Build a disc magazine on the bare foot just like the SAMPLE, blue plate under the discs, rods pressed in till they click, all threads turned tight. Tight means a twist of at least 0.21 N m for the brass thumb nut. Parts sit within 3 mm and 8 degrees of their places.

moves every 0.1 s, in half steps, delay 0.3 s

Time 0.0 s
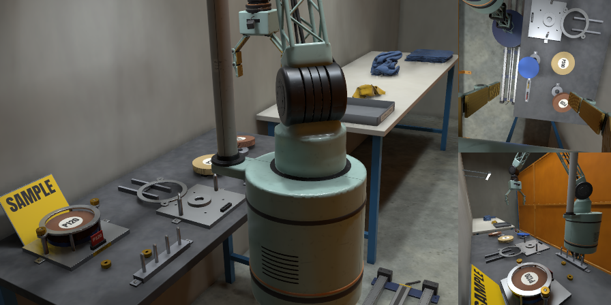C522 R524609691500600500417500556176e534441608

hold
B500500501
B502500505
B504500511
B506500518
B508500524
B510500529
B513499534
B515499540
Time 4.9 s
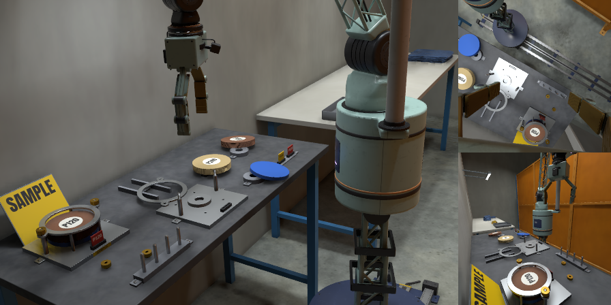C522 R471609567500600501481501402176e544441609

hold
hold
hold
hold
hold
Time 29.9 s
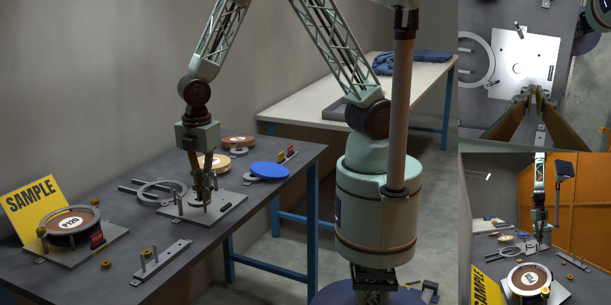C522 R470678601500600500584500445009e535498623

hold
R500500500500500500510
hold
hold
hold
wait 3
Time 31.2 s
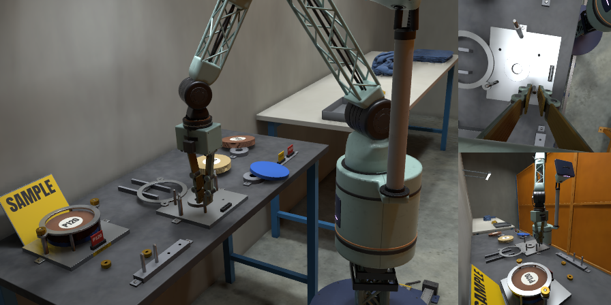C522 R470680601500600500584500445019e534499623

R500472500
R500486500
hold
R500500500
hold
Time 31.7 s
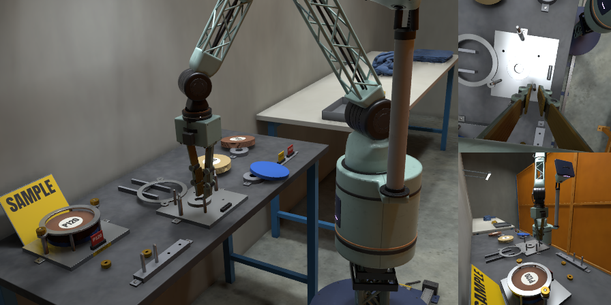C522 R470674601500600500584500445019e539496625

R500500500500500500481
R500500500
hold
hold
hold
R500508500
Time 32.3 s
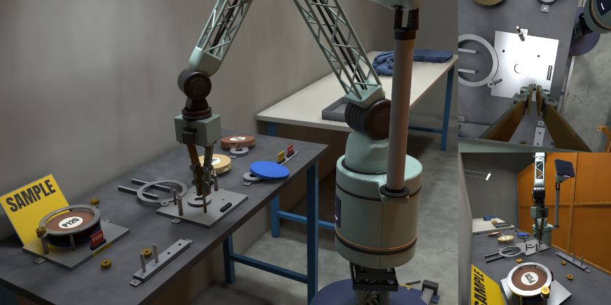C522 R470673601500600500584500445003e539496625

R500516500
R500524500
R500526500
R500524500
R500520500
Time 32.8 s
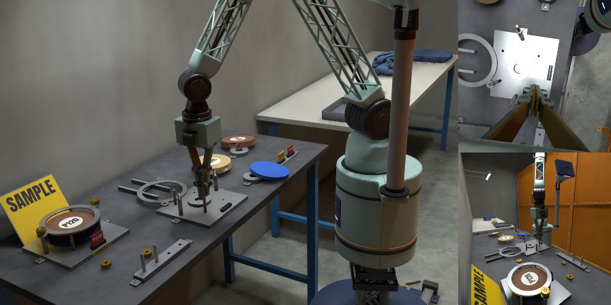C522 R470675601500600500584500445000e538496624

R500506500
R500494500
R500490500
hold
hold
hold
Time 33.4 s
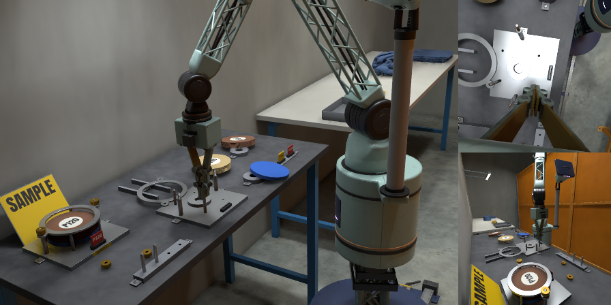C522 R470675601500600500584500445000e538496624

R495486487500500500532
R487474468
R473472437
R460484411
R452492393
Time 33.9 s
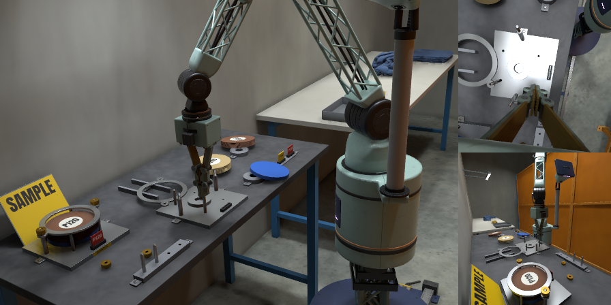C522 R470674601500600500584500445000e539496624

R451494391
R451494391
R451496391
R451496391
R451494391
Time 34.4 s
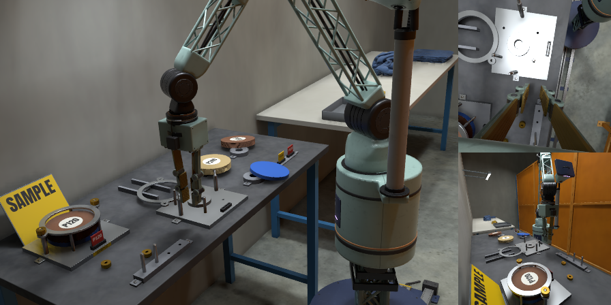C522 R460669579500600501584500445032e535500613

R451494391
R452496393
R454500402
R461506416
R475518445
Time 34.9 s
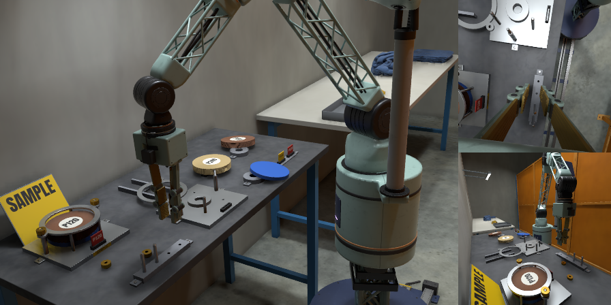C522 R448667551501600502584500445032e527510598

R489526475
R495520495
hold
hold
R500500500
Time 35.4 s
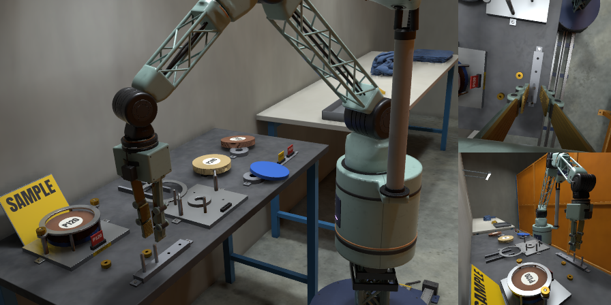C522 R440670533501600502584500445032e521520587

R500502500
R500514500
R500526500
R500538500
R500542500
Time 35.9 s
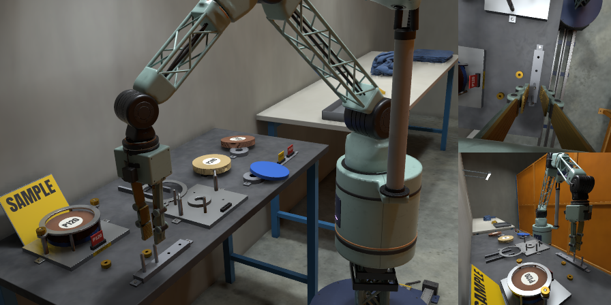C522 R440671533500600500584500445032e521520588

R500538500
R500526500
R500510500
hold
hold
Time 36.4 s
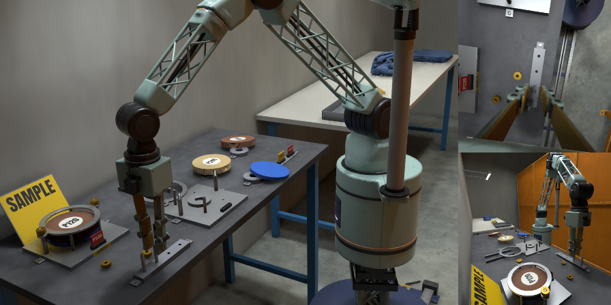C522 R440680533500600500584500445032e518524585

hold
R500500500500500500468
hold
hold
hold
hold
